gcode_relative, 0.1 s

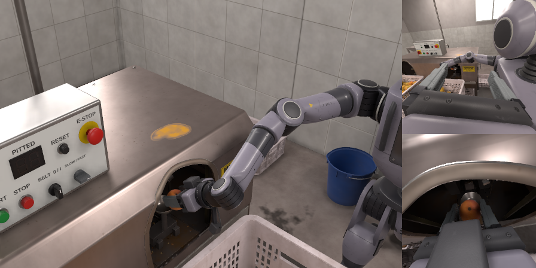R 604 -499 1003, -2 -84 -54, -100 3 -1, 50. L 261 108 1331, 15 -99 -7, -96 -13 -26, 94. Camera 1236 144 1790, -63 -55 -55, -66 75 0

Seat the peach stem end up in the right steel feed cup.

T1 G91 G1 X0.1 Y-15.4 Z-6.8 A0.0 B0.0 C0.0 S43.8
